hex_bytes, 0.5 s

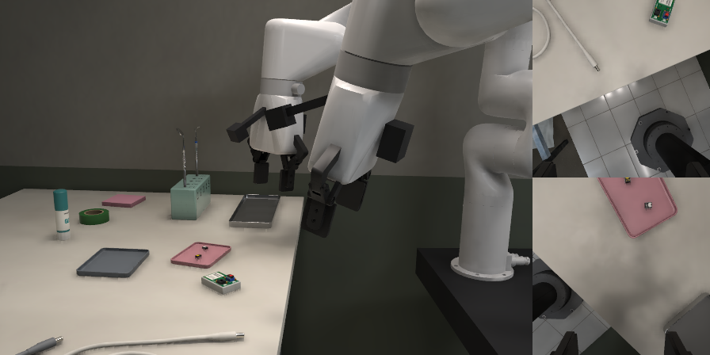R 14 218 987, -8 100 -5, -65 -1 76, 65. L 78 171 600, -20 97 17, 49 -5 87, 89. Camera 347, 0 22 98, 100 0 0

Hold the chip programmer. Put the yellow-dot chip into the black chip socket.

A2080E8B87C97A1C8E73D9BA981A0B989AC64B40BB
